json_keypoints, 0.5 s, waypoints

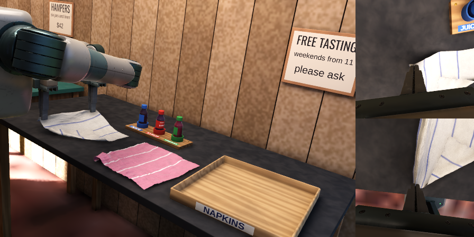R 339 179 67, 0 0 -100, -4 -100 0, 2. L 574 171 67, 0 0 -100, -3 -100 0, 2. Base. Camera -372 -988 501, 78 56 -28, 60 -79 12
{"right": {"points": [338.3, 178.8, 187.0, 339.0, 190.2, 67.0, 338.2, 168.2, 67.0]}, "left": {"points": [573.9, 171.6, 186.7, 574.0, 160.1, 66.8, 574.6, 182.0, 66.7]}, "base": [0.0, 0.0, 0.000]}

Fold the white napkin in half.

{"right": {"points": [341.5, 176.1, 332.1, 341.9, 186.2, 212.1, 341.4, 166.2, 212.1]}, "left": {"points": [578.2, 168.6, 331.8, 577.9, 158.4, 211.8, 578.5, 178.8, 211.8]}, "base": [0.0, -0.1, 0.000]}
